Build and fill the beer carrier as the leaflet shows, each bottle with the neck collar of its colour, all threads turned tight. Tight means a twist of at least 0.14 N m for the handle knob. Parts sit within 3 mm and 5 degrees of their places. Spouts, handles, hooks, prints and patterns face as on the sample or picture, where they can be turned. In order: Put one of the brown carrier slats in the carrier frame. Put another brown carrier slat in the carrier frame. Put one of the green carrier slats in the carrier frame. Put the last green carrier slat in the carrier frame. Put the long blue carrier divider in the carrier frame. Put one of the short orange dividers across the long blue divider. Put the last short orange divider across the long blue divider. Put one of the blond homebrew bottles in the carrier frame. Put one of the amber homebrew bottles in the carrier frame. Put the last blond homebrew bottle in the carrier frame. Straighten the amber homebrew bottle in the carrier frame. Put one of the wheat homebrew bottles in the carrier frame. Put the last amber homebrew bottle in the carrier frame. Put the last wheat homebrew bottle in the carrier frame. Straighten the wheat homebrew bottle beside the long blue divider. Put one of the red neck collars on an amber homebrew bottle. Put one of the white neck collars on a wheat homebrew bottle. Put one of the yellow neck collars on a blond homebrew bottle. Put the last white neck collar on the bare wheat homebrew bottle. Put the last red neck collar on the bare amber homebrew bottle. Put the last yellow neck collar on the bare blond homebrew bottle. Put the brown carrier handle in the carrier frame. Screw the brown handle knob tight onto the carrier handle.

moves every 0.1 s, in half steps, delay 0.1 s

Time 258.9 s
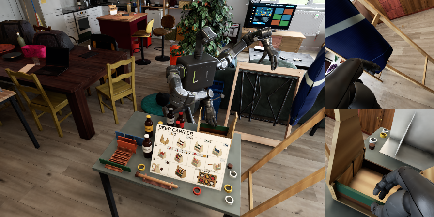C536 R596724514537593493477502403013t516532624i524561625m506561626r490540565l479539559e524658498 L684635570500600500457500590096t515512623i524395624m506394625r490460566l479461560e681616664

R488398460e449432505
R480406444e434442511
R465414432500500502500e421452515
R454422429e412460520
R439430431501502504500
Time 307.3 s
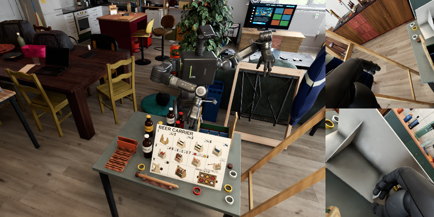C536 R545702481481598500473495404012t515533624i524561625m506561625r490540566l478539560e492641540 L666635546500600500494500600096t515512623i524395624m506394625r490460566l479461560e698616635

R390500494504502511500e435496529
R390500492504502511500e441494530
R390498492504502511500e443496532
R390500494506502511500e442502534
R389502498507502509500e444504536
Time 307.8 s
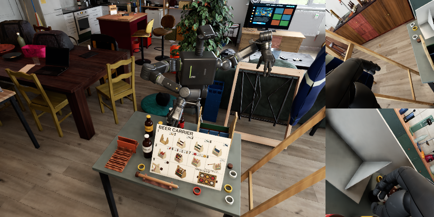C536 R515702480472596504471496404012t515533624i524561625m506561625r490540566l478539560e475640548 L666635546500600500494500600096t515512623i524395624m506394625r490460566l479461560e698616635

R389504500504502511500e448502537
R387506502504502511500
R391508498504502511500
R389516498504502511500
R392520490504502511500e472510524
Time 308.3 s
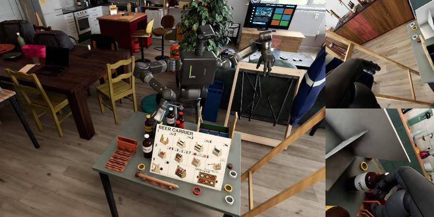C536 R486704480463593510470498405012t515533624i524561625m506561625r490540566l478539560e462642557 L666635546500600500494500600096t515512623i524395624m506394625r490460566l479461560e698616635

R393524482504502511500
R399528471504502511500
R404536464504502511500
R411542457504502511500
R423548456504502511500e526526472
